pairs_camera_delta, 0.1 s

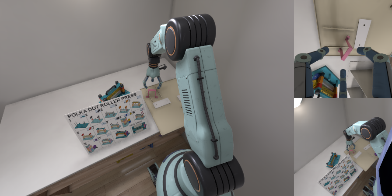R 39 -95 809, 0 68 73, -5 73 -68, 81, tips 0 -49 147, 42 25 147, -42 25 147. Base. Head -26 54. Camera 732, 0 -58 -81

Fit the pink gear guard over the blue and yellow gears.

position x=+0 y=+3 z=+4 rotation rx=+0.0 ry=+0.0 rz=+0.1 grip=-1 index index_x=+0 index_y=+0 index_z=+0 middle middle_x=+0 middle_y=+0 middle_z=+0 | base forward=+0 left=+0 turn_left=+0.0
